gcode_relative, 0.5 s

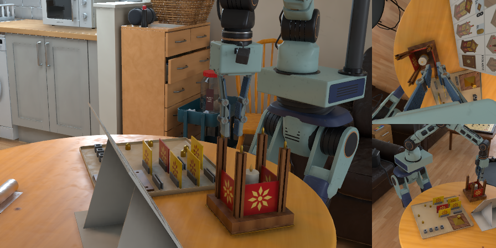R 582 246 224, 1 0 -100, 93 -38 1, 18. Base. Camera 1332 952 535, -63 -72 -29, -76 65 2

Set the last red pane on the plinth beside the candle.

G91 G1 X-18.6 Y-81.9 Z17.8 A0.1 B0.3 C0.0 S22.0
